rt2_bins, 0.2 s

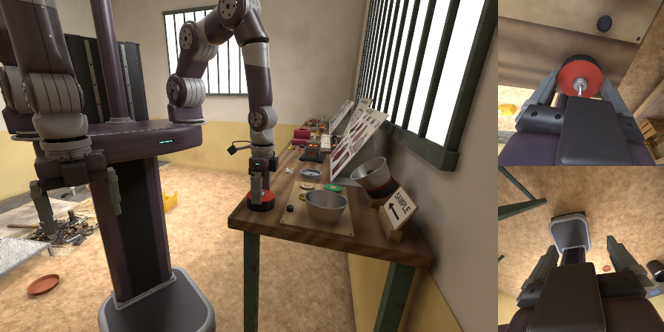R 312 -157 102, 0 0 -100, 0 -100 0, 94. L 359 265 42, 0 0 -100, 50 -86 0, 83. Base. Camera 808 -161 332, -73 61 -31, 64 77 0

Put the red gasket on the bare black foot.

0 128 128 128 128 128 128 0 127 128 127 128 128 128 0 128 128 128
